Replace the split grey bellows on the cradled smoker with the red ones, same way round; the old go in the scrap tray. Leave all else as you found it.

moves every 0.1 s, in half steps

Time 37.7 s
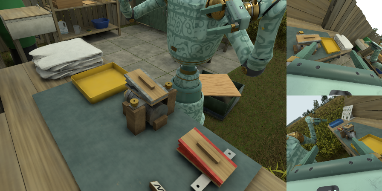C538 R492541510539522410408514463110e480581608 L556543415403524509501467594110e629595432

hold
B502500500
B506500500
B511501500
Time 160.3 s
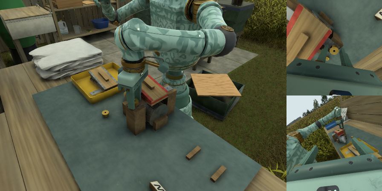C538 R463541493539522410408514464110e452581591 L496593364500600500467500406035e564550389

hold
L501500502500500500500
L501500502498550501500
L501500502498582501500
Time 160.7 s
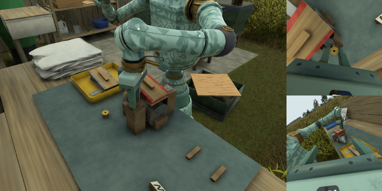C538 R463541493539522410408514464110e452581591 L496593364500600500458500409027e564550389

L500500500500596500500
L501500502500598500500
L501500502498596501500
L501500502498596501500
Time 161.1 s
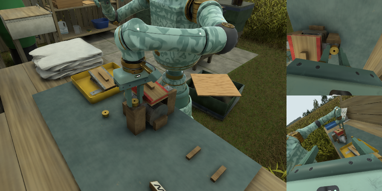C538 R463541493539522410408514464110e452581591 L496593364500600500409500459027e564547388

L501500502498598501500
L501500502498598501500
L501500502498598501500
L501500502498596501500
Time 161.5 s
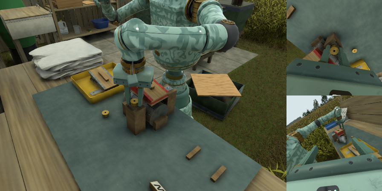C538 R463541493539522410408514464110e452581591 L496593364500600500405500531027e564545388

L501500502498596501500
L501500502498594501500
L501500502498582501500
L501500502500568500500
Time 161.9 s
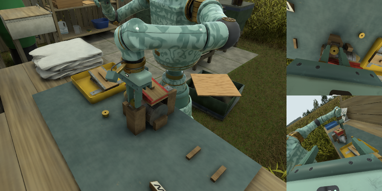C538 R463541493539522410408514464110e452581591 L496593364500600500442500581027e564544388

L501500502500562500500
L501500502500560500500
L501500502500560500500
L501500502500560500500
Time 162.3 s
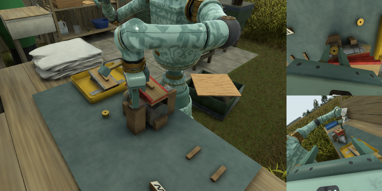C538 R463541493539522410408514464110e452581591 L496593364500600500483500599027e564542388

L503500500498560501500
L503500500498560501500
L503500500500560500500
L501500502499558498500
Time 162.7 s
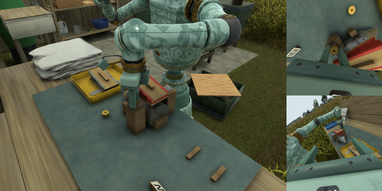C538 R463541493539522410408514464110e452581591 L496593364500600500528500596027e565542388

L501500502497560500500
L501500502498558501500
L501500502500544500500
L501500502500530500500
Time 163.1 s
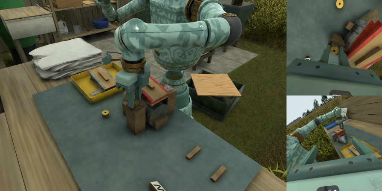C538 R463541493539522410408514464110e452581591 L496593364500600500559500580026e565541388

L501498502500496500500
hold
hold
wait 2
L500498500500496500516
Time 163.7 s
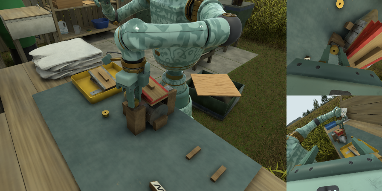C538 R463541493539522410408514464110e452581591 L496593364500600499557500582026e565541388

hold
hold
hold
L501496502
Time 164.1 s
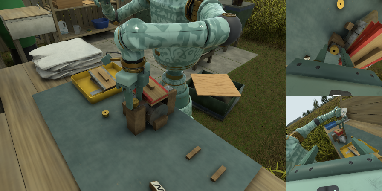C538 R463541493539522410408514464110e452581591 L496593364500600500556500583042e565541388

L501480502
L498462501500498500500
L490456507500486500500
L478464513500470500500
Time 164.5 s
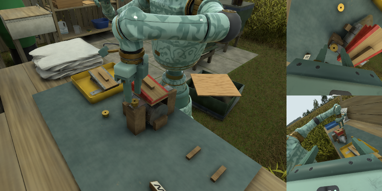C538 R464541493539522410408514464110e452581591 L494586365500600499549500587042e564538389

L463488521500450500500
L455512527501434502500
L455524527501428502500
L458526524500428500500
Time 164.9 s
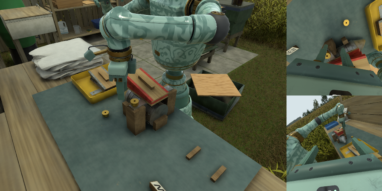C538 R463541493539522410408514464110e452581591 L485588370500600500503500600042e556540390

L462526522502428499500
L464528522503426500500
L468528520501428502500
L467528519500428500500
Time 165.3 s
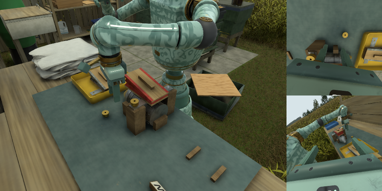C538 R463541493539522410408514464110e452581591 L477595375500600500451500587042e549544391

L467530519500428500500
L465532520500426500500
L466536521500426500500
L468540520500430500500
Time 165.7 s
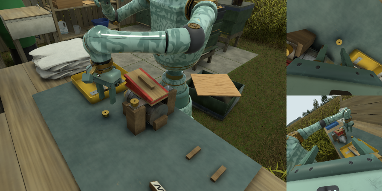C538 R463541493539522410408514464110e452581591 L469602379500600500413500549042e541549394

L470542516501436502500
L475542513501446502500
L487540509500466500500
L495532503500484500500
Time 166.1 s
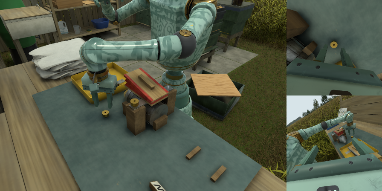C538 R463541493539522410408514464110e452581591 L465611381500600500402500518042e536555397

L501518502500494500500
hold
hold
L500498500
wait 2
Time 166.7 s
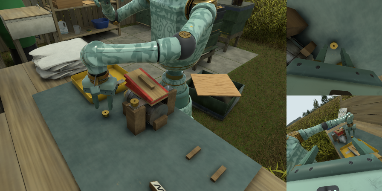C538 R463541493539522410408514464110e452581591 L465613381500600500401500517042e536557398

hold
L501518502500502500500
L501536502
L501542502
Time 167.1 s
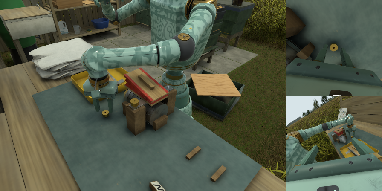C538 R463541493539522410408514464110e452581591 L465618381500600500402500518042e536559398

L501534502
L501522502
L500510500
L500502500
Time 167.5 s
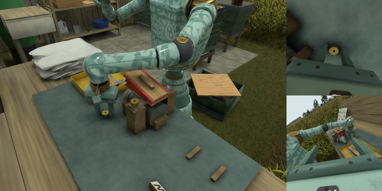C538 R463541493539522410408514464110e452581591 L465622381500600500402500518042e536561399

hold
L501498502498502501474
hold
L502500499500500500500
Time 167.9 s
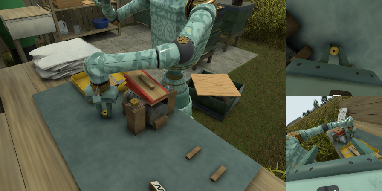C538 R463541493539522410408514464110e452581591 L465622382500600500402500519026e536561399

hold
hold
hold
L501476502500496500500
L503450500500490500500
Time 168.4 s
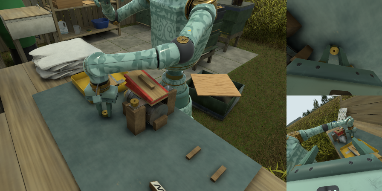C538 R463541493539522410408514464110e452581591 L465621382500600500402500517026e536561399

L506420501500474500500
L511402502502456499500
L521388505502442499500e517462486
L531390505502434499500e523462484
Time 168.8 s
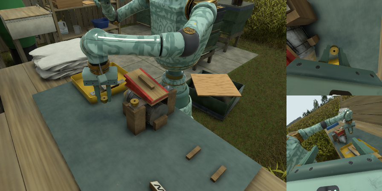C538 R463541493539522410408514464110e452581591 L467601382500600500401500488026e539553396

L542398505502428499500e535454480
L553408507502426499500e544452479
L565422509502426499500e561460479
L573432510502428499500e569466481
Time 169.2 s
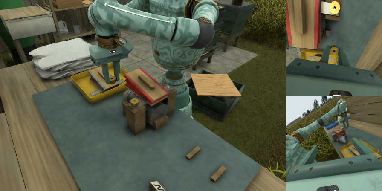C538 R463541493539522410408514464110e452581591 L478582383499600499421499439026e549543391

L583448510502428499500e578474482
L591462512502426499500e585484485
L598476512503426498500
L604490513503426498500
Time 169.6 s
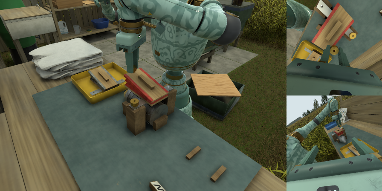C538 R463541493539522410408514464110e452581591 L496573385499600499464499407026e566540388

L610506514502428499500
L610520514502430499500
L598532512502440499500
L580540510502452499500
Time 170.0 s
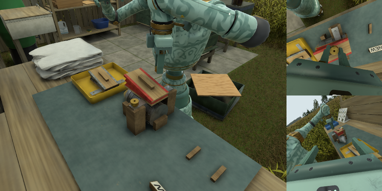C538 R464540493539522410408514464110e452581591 L518577388499600500513500401026e589543390

L552538508502466499500
L525530504502480499500
L508518501
L503506500500498500500
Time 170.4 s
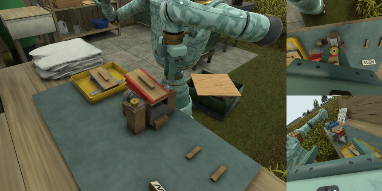C538 R463541493539522410408514464110e452581591 L526584389500600500530500405026e597542392

hold
hold
hold
L503516505
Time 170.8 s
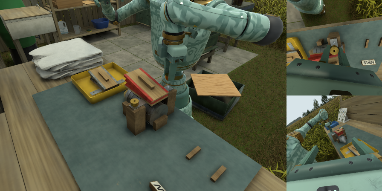C538 R464541493539522410408514464110e452581591 L526584389500600500530500405026e598542392

L507532507
L506534505
L504524502
L501518502
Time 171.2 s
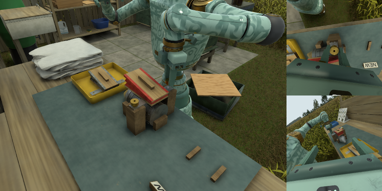C538 R464541493539522410408514464110e452581591 L527590390500600500530500405026e600542393

L501512502
L501506502500510500500
L500502500500524500500
L500502500500560500500
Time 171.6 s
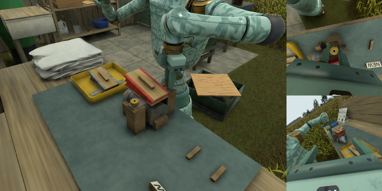C538 R464541493539522410408514464110e452581591 L527592390500600500522500402026e600542393

L500502500500594500500
L503500500499610498500
L501498502500614500500
L501498502500614500500
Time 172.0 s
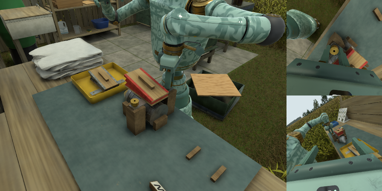C538 R463541493539522410408514464110e452581591 L527593390500600500449500414026e600542393

L501498502498614501500
L501498502498614501500
L501498502497614500500
L500498500497614500500
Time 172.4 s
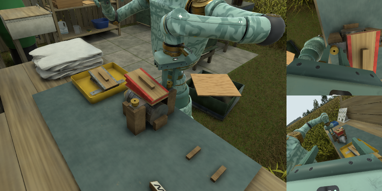C538 R463541493539522410408514464110e452581591 L527593390500600500402500482026e600542393

L500498500498614501500
L501498502498614501500
L501498502498616501500
L501498502498616501500
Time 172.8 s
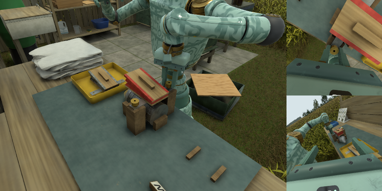C538 R463541493539522410408514464110e452581591 L527593390500600500422500562026e600542393

L501498502498614501500
L501498502498614501500
L503498500500614500500
L502498499499614498500
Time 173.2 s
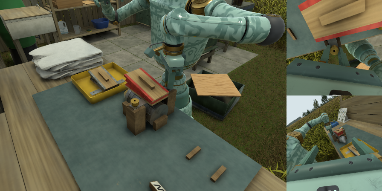C538 R463541493539522410408514464110e452581591 L527593390500600501495499600026e600542393

L502498499497614500500
L503498500498614501500
L501498502498614501500
L500498500498614501500
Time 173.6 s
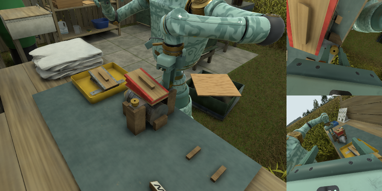C538 R463541493539522410408514464110e452581591 L527593390500600501571499570026e600542393

L500498500498616501500
L502498499498614501500
L500498500498614501500
L500498500498614501500
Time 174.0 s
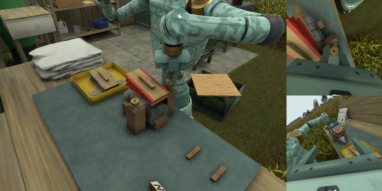C538 R463541493539522410408514464110e452581591 L527593390501600501600499493026e599542393

L500498500498608501500
L500498500498568501500
L500498500500526503500
hold
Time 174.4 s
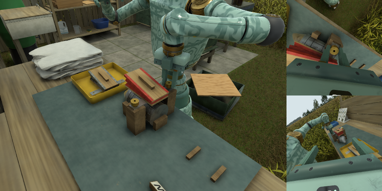C538 R464541493539522410408514464110e452581591 L527593390500600500583500444026e599542393

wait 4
L498496501
hold
hold
hold
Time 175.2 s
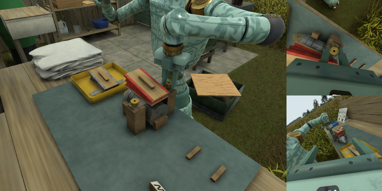C538 R464541493539522410408514464110e452581591 L527593390500600500583500444026e599542393

L498496501500452500511
L500496500501402502500
L500498500500382503500
L500500500500382500500
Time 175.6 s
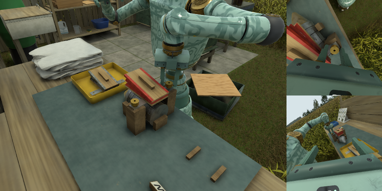C538 R463541493539522410408514464110e452581591 L527592390500600500600500498037e599542393

L501500502501380502500
L500500500501380502500
L501500502501382502500
L501500502500382500500
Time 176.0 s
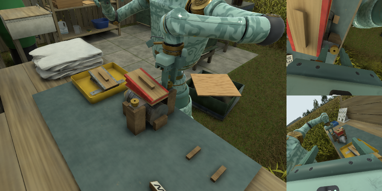C538 R464541493539522410408514464110e452581591 L527593390500600500565500576037e599542393

L500500500500380500500
L500500500503380500500
L500498500501382502500
L503498500500382500500
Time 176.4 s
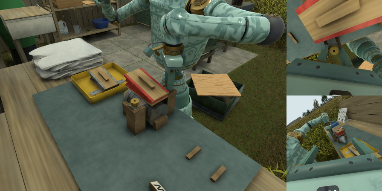C538 R463541493539522410408514464110e452581591 L526593390500600500482500598037e599542393

L501500502500380500500
L500500500501380502500
L500500500501380502500
L501498502502380499500
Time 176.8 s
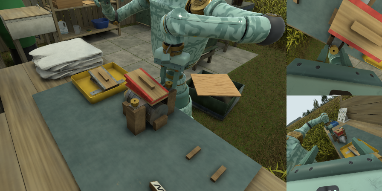C538 R463541493539522410408514464110e452581591 L527593390499600500412499548037e600542393

L501498502502382499500
L500500500500382500500
L502500499500380500500
L501500502501382502500
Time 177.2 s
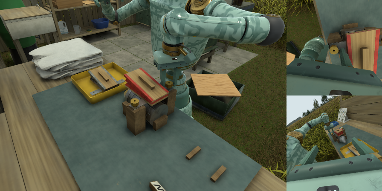C538 R463541493539522410408514464110e452581591 L527593390500600500407500463037e599542393

L501500502501380502500
L500498500500380500500
L500498500502380499500
L500500500503382500500
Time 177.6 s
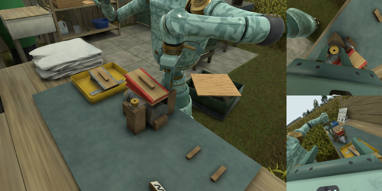C538 R463541493539522410408514464110e452581591 L527593390500600500471500404037e599542393

L501500502501382502500
L501498502500390500479
L500498500500440500500
L500500500500498500500
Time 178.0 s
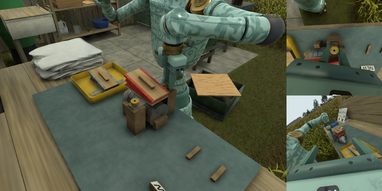C538 R464541493539522410408514464110e452581591 L527593390500600500540500408027e599542393

L501500502500558500500
L501500502500598500500
L500500500500616500500
L500500500499618498500
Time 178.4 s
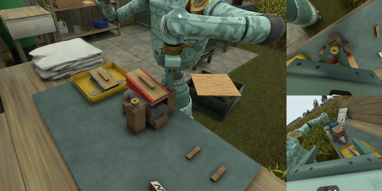C538 R463541493539522410408514464110e452581591 L527593390500600501480501402027e599542393

L500500500497618500500
L500500500498618501500
L500500500498616501500
L500500500498618501500
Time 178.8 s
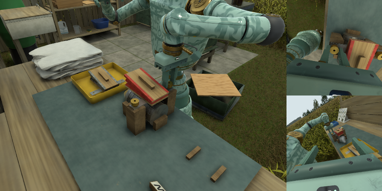C538 R464541493539522410408514464110e452581591 L527593390500600501413501451027e599542393

L500500500498618501500
L499500498498618501500
L499500498498618501500
L499500498498618501500
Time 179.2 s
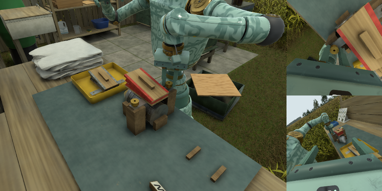C538 R464541494539522410408514464110e452581591 L527593390501600501407500536027e599542393

L499500498498618501500
L499500498498618501500
L497500500498616501500
L498500501498618501500
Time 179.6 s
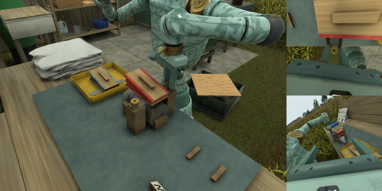C538 R464541493539522410408514464110e452581591 L527593390501600501467500594027e599542393

L498500501498618501500
L498500501498618501500
L498500501498618501500
L498500501498618501500
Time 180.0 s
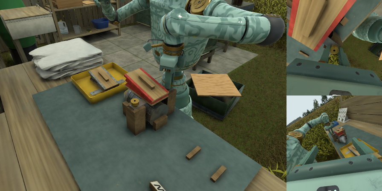C538 R464541493539522410408514464110e452581591 L527593390500600500552499586027e599542393

L498500501498618501500
L498500501498618501500
L498500501498618501500
L498500501500618500500
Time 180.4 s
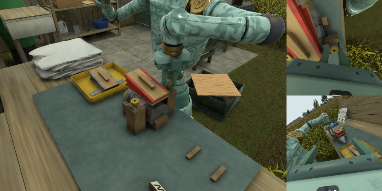C538 R464541493539522410408514464110e452581591 L527593390500600500599500515027e599542393

L498500501500616500500
L498500501500610500500
L500500503500570500500
hold
